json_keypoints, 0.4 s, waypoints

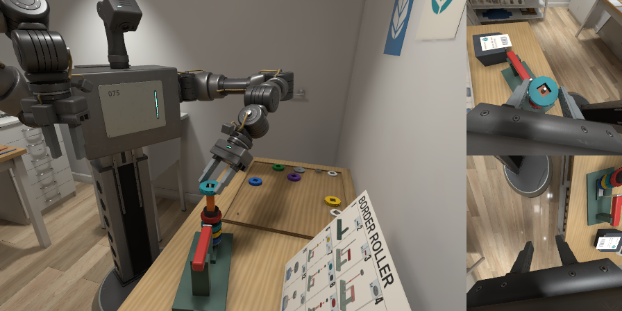R 360 -260 1153, 0 0 -100, 74 67 0, 45. L 522 9 1037, -3 -73 -68, -100 4 0, 57. Camera 992 -359 1377, -66 63 -40, 69 73 1
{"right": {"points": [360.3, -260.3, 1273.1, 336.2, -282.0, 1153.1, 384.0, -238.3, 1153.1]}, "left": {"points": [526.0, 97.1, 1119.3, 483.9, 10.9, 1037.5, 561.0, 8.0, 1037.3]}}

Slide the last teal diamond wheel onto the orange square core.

{"right": {"points": [360.0, -260.3, 1273.1, 336.0, -282.0, 1153.1, 383.7, -238.3, 1153.1]}, "left": {"points": [526.3, 96.9, 1108.7, 489.2, 10.6, 1026.8, 556.4, 8.1, 1026.6]}}
